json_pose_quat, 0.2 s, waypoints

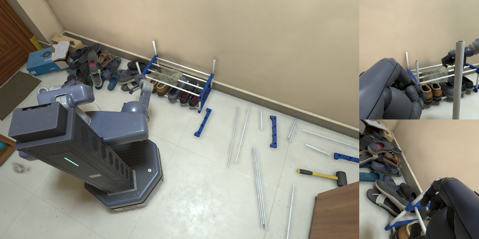R 539 -198 373, 32 11 -94, 90 28 34, 18, tips 17 23 107, 17 70 108, 6 43 74, -10 41 66, -21 39 60. L 488 155 475, -15 -72 -68, -69 57 -44, 0, tips 21 -44 80, 17 -47 124, 6 -44 75, -10 -40 67, -22 -38 60. Base. Camera -473 -378 1586, 48 -4 -88, -18 -98 -5
{"right": {"position": [0.539, -0.198, 0.373], "rotation": [0.100, 0.583, 0.794, 0.142], "gripper": 0.018, "thumb": [0.017, 0.023, 0.107], "index": [0.017, 0.070, 0.108], "middle": [0.006, 0.043, 0.074], "ring": [-0.010, 0.041, 0.066], "little": [-0.021, 0.039, 0.060]}, "left": {"position": [0.488, 0.155, 0.475], "rotation": [0.215, 0.320, -0.859, 0.336], "gripper": 0.000, "thumb": [0.021, -0.044, 0.080], "index": [0.017, -0.047, 0.124], "middle": [0.006, -0.044, 0.075], "ring": [-0.010, -0.040, 0.067], "little": [-0.022, -0.038, 0.060]}, "base": [0.000, 0.000, 0.000]}

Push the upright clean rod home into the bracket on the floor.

{"right": {"rotation": [0.099, 0.583, 0.794, 0.142], "gripper": 0.019, "thumb": [0.017, 0.024, 0.107], "middle": [0.006, 0.044, 0.073]}, "left": {"position": [0.466, 0.157, 0.517], "rotation": [0.156, 0.295, -0.890, 0.310], "index": [0.017, -0.048, 0.124], "little": [-0.022, -0.038, 0.061]}}
